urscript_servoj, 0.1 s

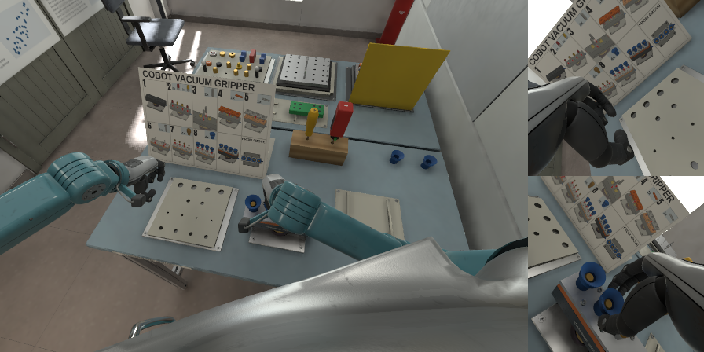R joints 7 21 -45 126 -13 -94 57, 345 -122 132, 0 0 -100, 98 -17 0, 38, tips 13 20 124, 24 72 125, 6 73 125. L joints 51 42 -73 100 39 -52 35, 481 151 138, 0 0 -100, -88 47 0, 14, tips 17 -26 106, 17 -68 108, 6 -44 74. Torso joints 509. Base. Head -17 56. Camera 88 -21 674, 53 -17 -83, -30 -96 0
servoj([0.1189, 0.3686, -0.7924, 2.1916, -0.2212, -1.6418, 0.9863]) # right
rq_move(155) # right
set_thumb([0.013, 0.020, 0.124]) # right
set_index([0.024, 0.072, 0.125]) # right
set_middle([0.006, 0.073, 0.125]) # right
servoj([0.8856, 0.7377, -1.2737, 1.7434, 0.6813, -0.9045, 0.6113]) # left
rq_move(217) # left
set_thumb([0.017, -0.026, 0.106]) # left
set_index([0.017, -0.068, 0.108]) # left
set_middle([0.006, -0.044, 0.074]) # left
set_torso([0.509])
set_base([0.000, 0.000, 0.0000])
set_head([-0.3007, 0.9771])

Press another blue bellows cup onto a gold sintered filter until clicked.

servoj([0.1217, 0.3676, -0.7900, 2.1942, -0.2181, -1.6468, 0.9833]) # right
rq_move(85) # right
set_thumb([0.014, 0.007, 0.124]) # right
set_index([0.024, 0.087, 0.125]) # right
set_middle([0.006, 0.088, 0.125]) # right
set_index([0.017, -0.068, 0.107]) # left
set_base([0.000, 0.000, 0.0003])
set_head([-0.2984, 0.9755])
